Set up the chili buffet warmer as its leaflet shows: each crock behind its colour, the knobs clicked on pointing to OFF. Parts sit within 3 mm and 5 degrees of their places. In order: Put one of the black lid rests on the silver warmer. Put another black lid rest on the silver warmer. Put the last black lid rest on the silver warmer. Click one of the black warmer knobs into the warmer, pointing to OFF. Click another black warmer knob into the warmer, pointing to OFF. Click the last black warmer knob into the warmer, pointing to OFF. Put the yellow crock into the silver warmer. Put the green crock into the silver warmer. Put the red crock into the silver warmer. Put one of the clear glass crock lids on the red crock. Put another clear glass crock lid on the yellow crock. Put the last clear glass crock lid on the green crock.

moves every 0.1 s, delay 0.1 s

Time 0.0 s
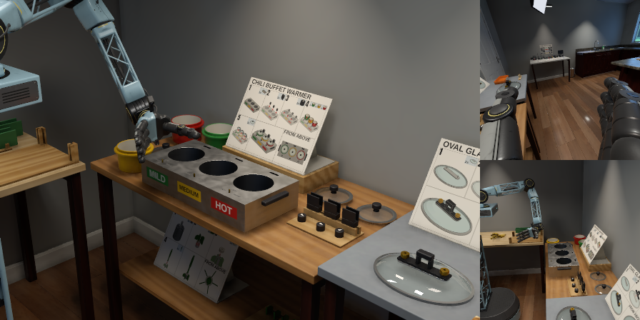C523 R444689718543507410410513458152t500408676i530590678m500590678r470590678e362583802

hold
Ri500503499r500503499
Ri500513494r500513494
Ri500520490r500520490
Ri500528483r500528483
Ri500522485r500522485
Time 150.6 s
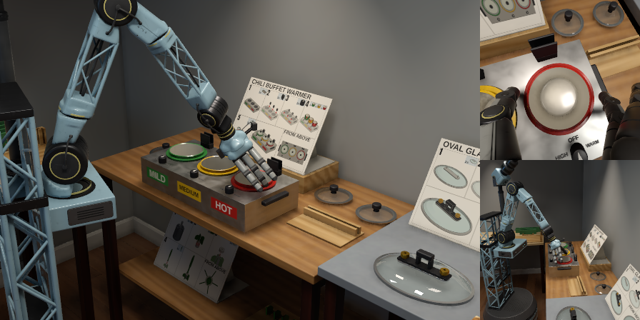C523 R512732762548585521540501408152t500411676i530625657m500586679r470625656e409583723

R500499499
hold
hold
hold
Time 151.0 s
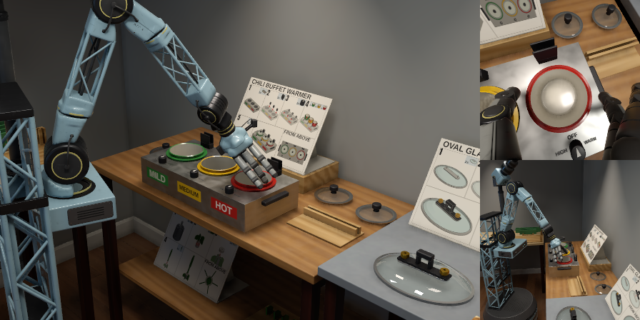C523 R512730762548585521540500408150t500412676i530625657m500586678r470625657e407582725

hold
R502493500t500504500m500496500e493499508
R505486500t500507500m500493500
R515479500500501500500t500510500m500490500
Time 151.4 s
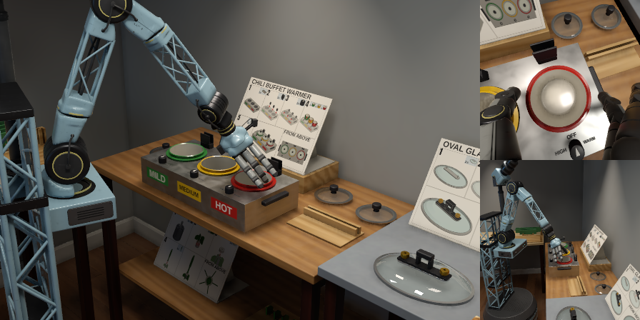C523 R512728762548585521540500409146t500414676i530625657m500583678r470625657e406582726

R527479497500503500500t500510500m500490500
R541481496500503500500t500509500m500490500
R549485496499504500500t500507500m500490500
R554491494499504500500t500506500m500489500
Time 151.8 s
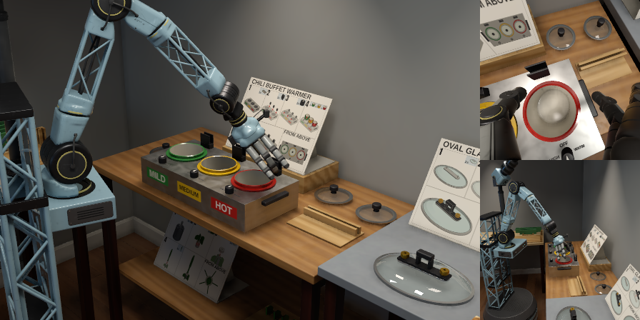C523 R524720761548585520538500407122t500425676i530625657m500571678r470625657e405583732

R555496495499504499500t500506500m500488500
R555502494499504499500t500507500m500488500
R554508495499504498500t500508500m500489500
R553514496499504498500t500508500m500489500
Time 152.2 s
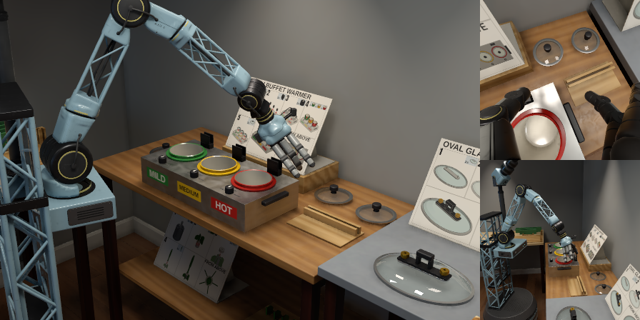C523 R546720759549586516532499405101t500432676i530625657m500557678r470625657e417589740

R552518495500504498500t500509500m500489500
R552519494500504499500t500509500m500488500
R552519494500504499500t500509500m500488500
R552519495499504499500t500509500m500488500
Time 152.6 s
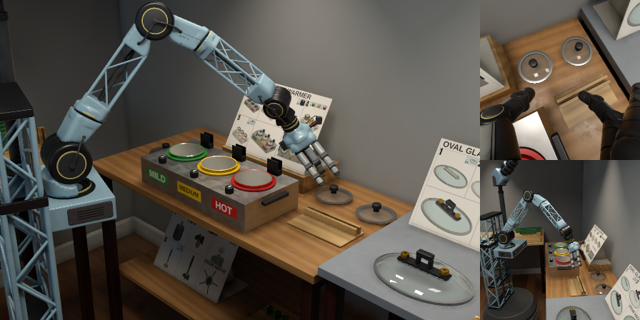C523 R568727757550586512527498404079t500441676i530625657m500544678r470625657e434601745

R552519495499504498500t500509500m500495500
R552519495500504498500t500509500m500495500
R552519494500504498500t500510500
R552519494500504498500t500511500
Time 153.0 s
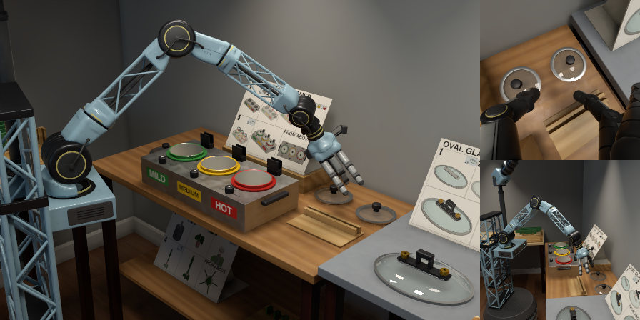C523 R589734755551586509522497402061t500451676i530625657m500535678r470625657e450616750

R551520496499504498500t500512500
R545520495499504498500t500507498i500497502m500488497r500498501
R536521496500503499500t500501499i500499500m500500499r500499500
R522519497t500502499i500501499m500502500r500501499
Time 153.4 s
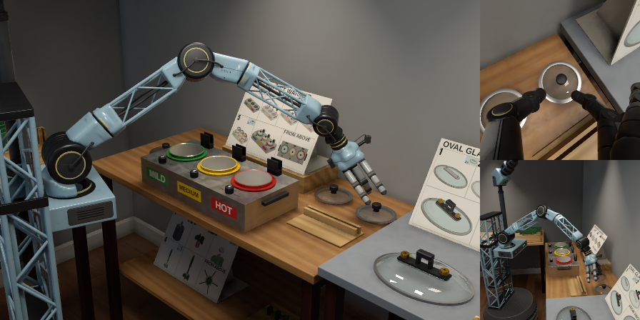C523 R608743753552585505517495402043t500462676i530623658m500528677r470623658e464635753

R512515499t500502500
R504508500
hold
hold
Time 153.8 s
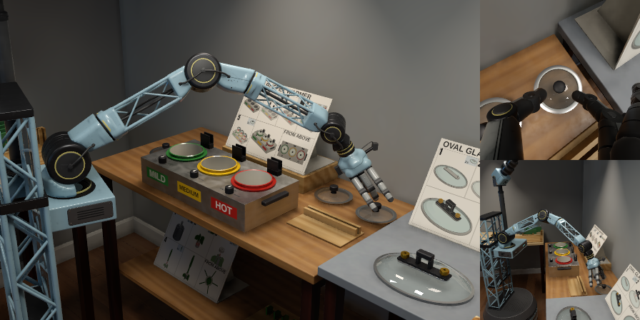C523 R612748753552585505516496401046t500463675i530625656m500533678r470625656e469643753

hold
hold
R510508501500501499500t500503500m500498500
R518516503t500502500i500499501m500496500r500499501
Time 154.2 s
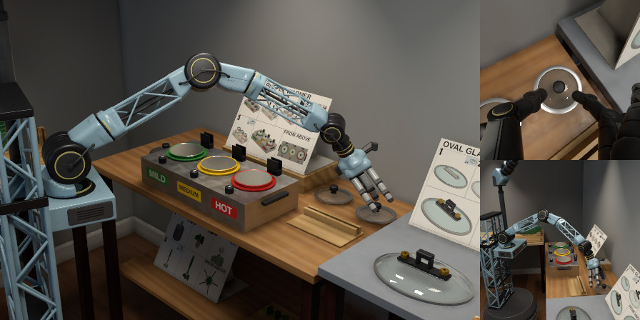C523 R613748752552585505516496401046t500464675i530625656m500533678r470625656e469643753

R517523503t500510498i500495505m500483496r500495504
R508519502t500501500i500500501m500499500r500499500
R501513501t500506499i500498502m500492498r500499501
R500511500t500498501i500502498m500508502r500503498
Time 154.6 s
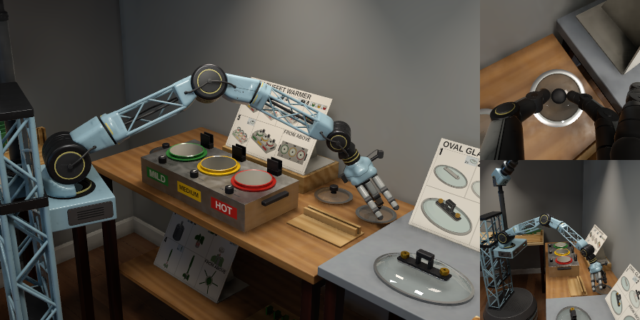C523 R618756753553585504515495401032t500469675i530624658m500525676r470622659e474652753

R500507499
R500503500m500507502
Rm500503501
hold
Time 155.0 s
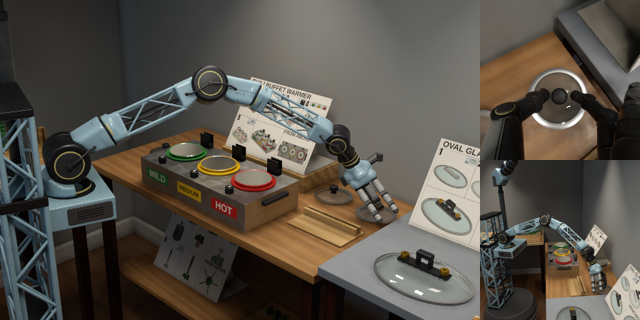C523 R618758753553585504515496401039t500468675i530623659m500530678r470624657e475653752

hold
Rt500503500i500502498m500496500
Rt500504500m500495500
Rm500495500
Rt500504500m500495500
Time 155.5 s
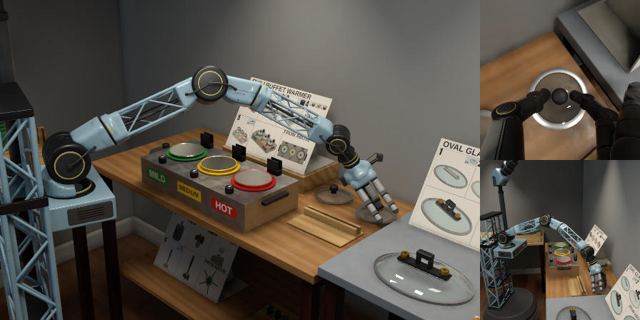C523 R618758753553585504515495401033t500470675i530622659m500527678r470624658e475653753

Rt500504500m500495500
Rt500504501m500495500
Rt500499500m500498499
Rt500511496i500501499m500481493r500499501
Rt500522491i500497502m500465483r500495504
Rt500531485i500494505m500455474r500491507
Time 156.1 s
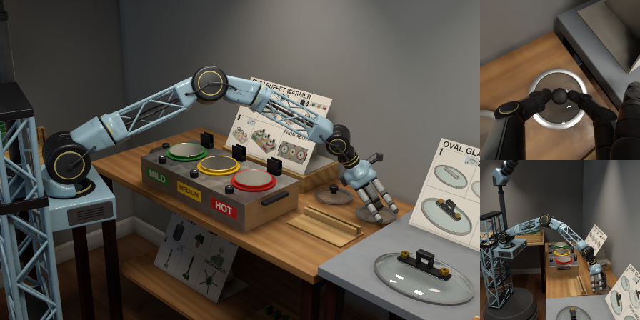C523 R618758753553585504515495401026t500473676i530622660m500523678r470624658e475653753

Rt500530486i500493506m500456475r500492507
Rt500530486i500494504m500456475r500492506
Ri500495503r500492506
Ri500495503r500492505
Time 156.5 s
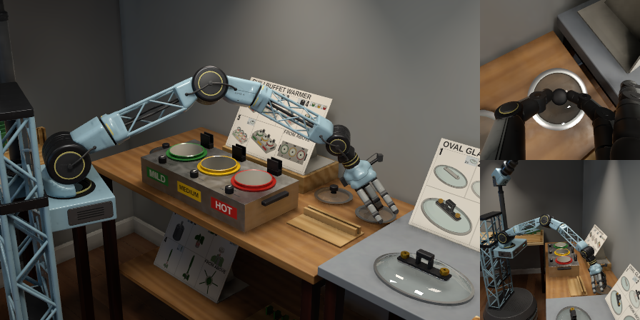C523 R618758753553585504515495401023t500475675i530612667m500521677r470615665e475653753

Ri500493504r500492505
Ri500492505r500494504
Ri500493504r500493504
hold
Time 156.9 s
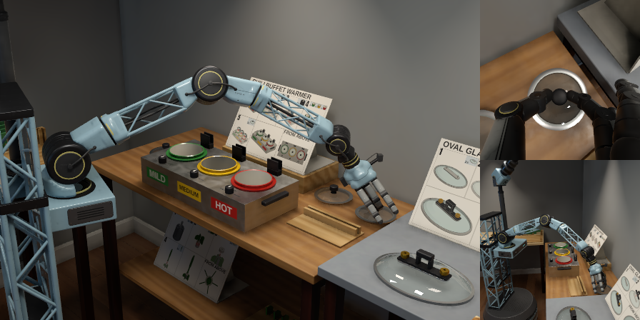C523 R618758753553585504515495401023t500475675i530605672m500521677r470605671e475653753

R499498500i500497501r500498501
Ri500497501r500498501
hold
Ri500496502
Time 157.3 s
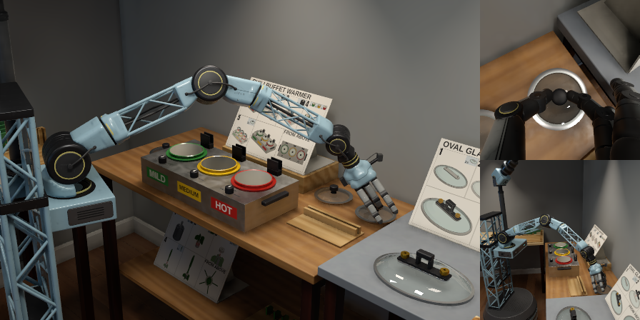C523 R618758753553585504515495401023t500475675i530599674m500521677r470601674e474653753

hold
R500498500
R499492500
R495485500
R485476501500499500500
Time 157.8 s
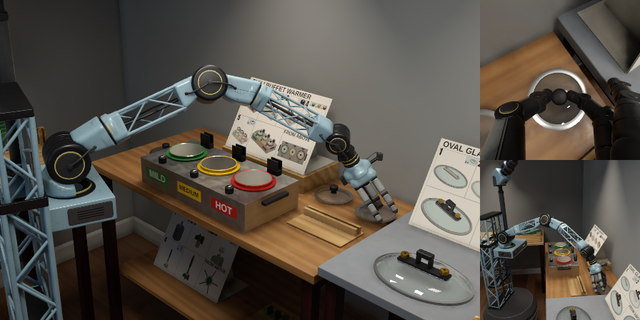C523 R618756753553585504515495401023t500475675i530595676m500521677r470600675e474653753

R475471503
R463470504500498500500
R454471504500498500500
R450472504500498501500
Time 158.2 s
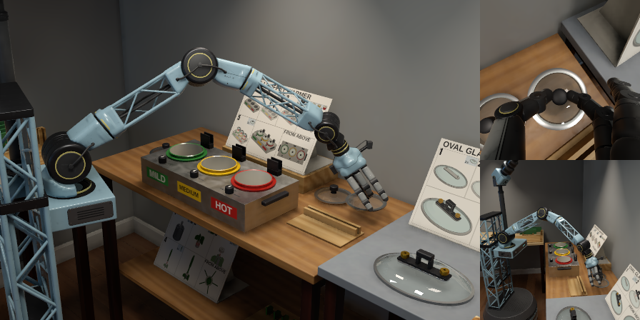C523 R606746755554584506517495402023t500475675i530595676m500521677r470600675e467639753

R449472504499498501500
R450474504499497501500
R449473504500497501500
R449473504500498502500
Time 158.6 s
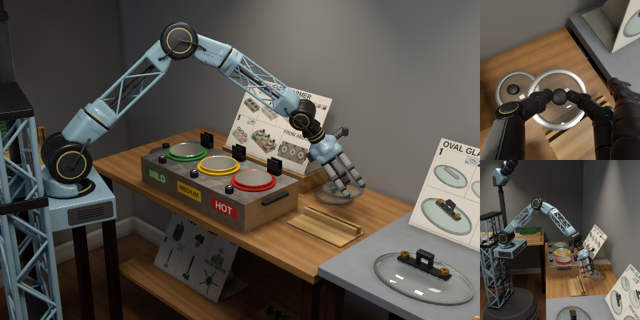C523 R586735756554584507521495402023t500475675i530595676m500521677r470600675e451618753

R450473505500498502500
R450474505500498501500
R450473503500498501500
R450473503500498501500
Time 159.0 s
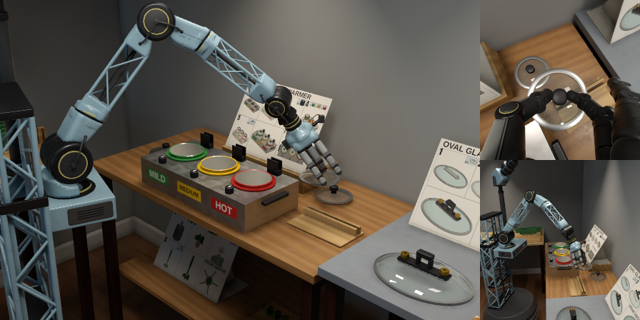C523 R566724758554584509523495403023t500475675i530595676m500521677r470600675e434602750

R450473505500497501500
R449476505
R448480504500498501500
R446488505499497502500
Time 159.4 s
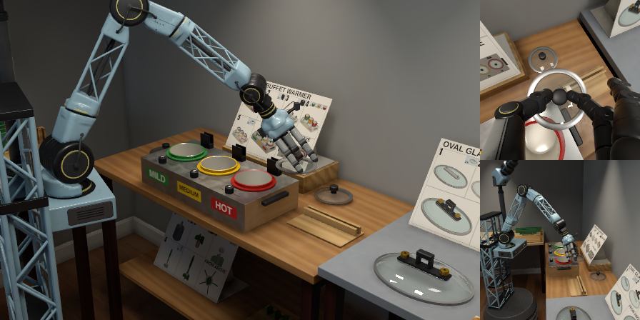C523 R545713760553584511527495404023t500475675i530595676m500521677r470600675e416590745

R445495504499497502500
R444503504500497501500
R446509504
R457519503500498501500
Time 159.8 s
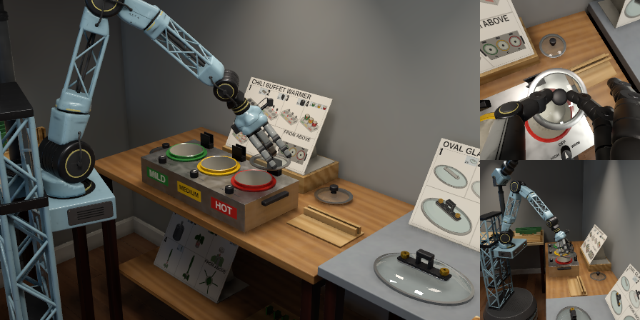C523 R523712762552584513531495405023t500475675i530595676m500521677r470600675e398582739

R470525503
R484525501
R492518500
R497509500
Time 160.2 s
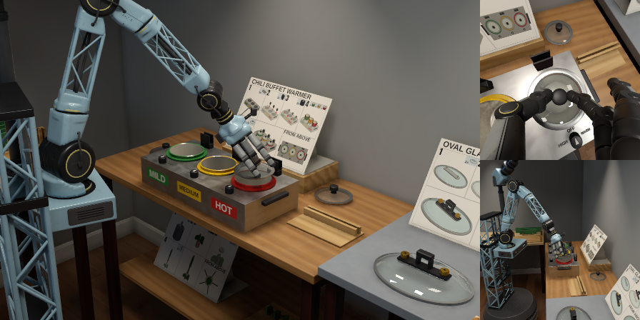C523 R512721762552585513532495405023t500475675i530595676m500521677r470600675e395581737

hold
hold
hold
R501504500
R501507500
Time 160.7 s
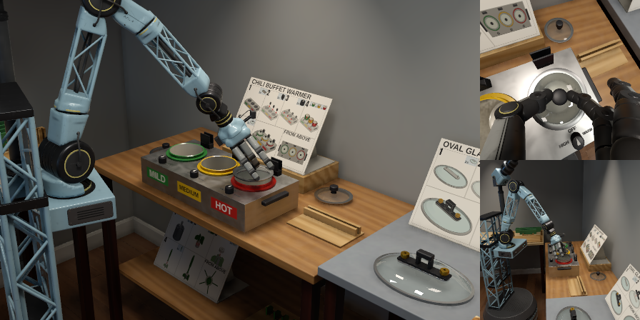C523 R511723762551585513532495405023t500475675i530595676m500521677r470600675e396581737

R501509499
R500508499
R500506500
R500505501
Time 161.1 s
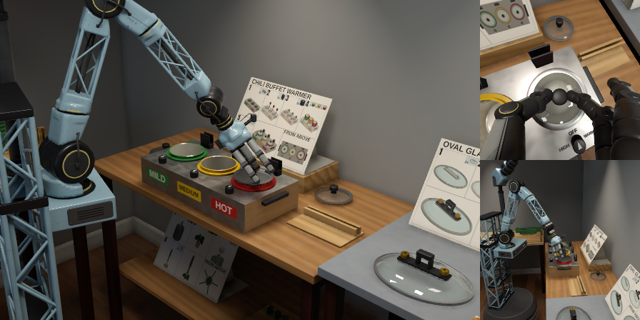C523 R512726762551585513532495405023t500475675i530595676m500521677r470600675e399582736

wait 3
Rt500523491m500465484r500499500
Rt500508498m500487496
Rt500499500m500500501r500501500
R500500500m500501500r500501500
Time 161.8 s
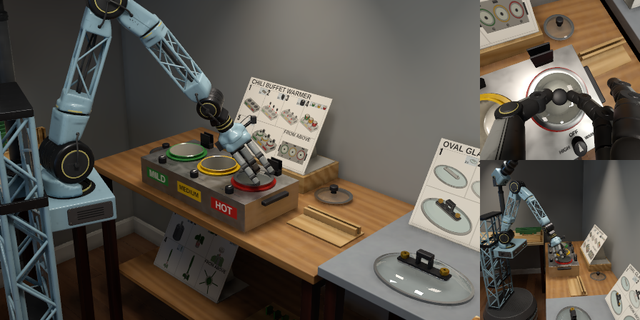C523 R512727762551585513532495405024t500474675i530595676m500522678r470598675e400582736

R500500500t500500499
Rt500500499m500500499
Rt500498500m500502500
R500496500t500493500i500510495m500508499r500508495
R500489500t500489501i500517491m500511500r500514491
R505481502t500492501i500521487m500508500r500515491
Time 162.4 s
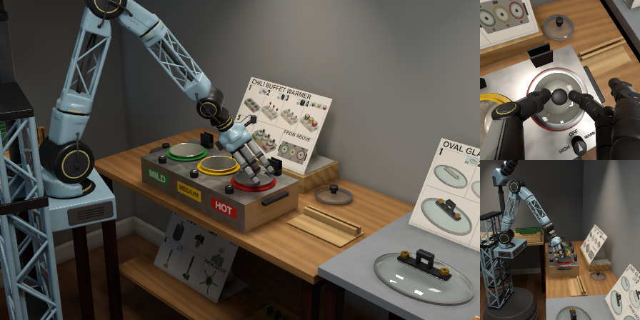C523 R512726763551585513532496405035t500469675i530600674m500528677r470603673e400582736

R514475505t500496501i500518487r500515490
R528478510t500500501i500512490r500512490
R542488515499499500500t500501500i500508493r500508493
R552498518
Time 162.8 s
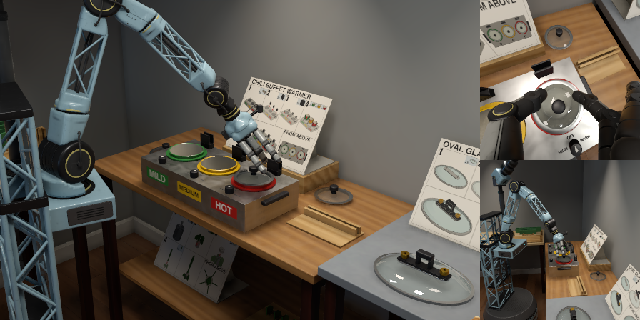C523 R519718765551585513532496405046t500464676i530621660m500534678r470619662e397582739

R556503520i500503498
R555503520r500505496
R555503520
R555504520r500505496
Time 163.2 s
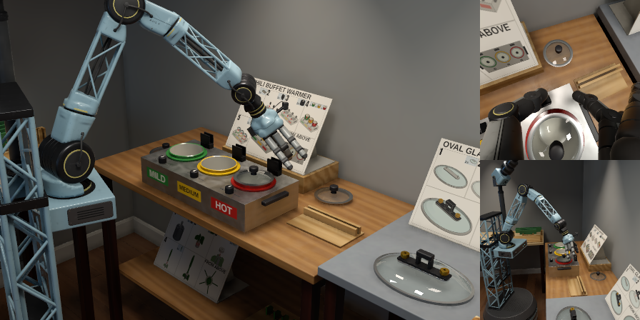C523 R541719773551585513533495406046t500465676i530625657m500534678r470622660e412589750

R555505520r500502498
R555505520
R555505520r500501499
R555507520
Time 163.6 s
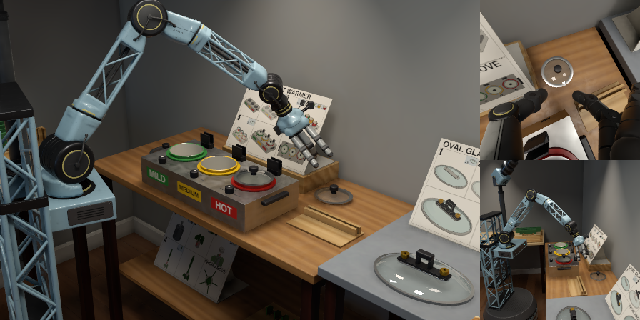C523 R564721781550585513533495406046t500465676i530625657m500534678r470623659e427601758

R554511519
R545523515
R530538510
R515548505
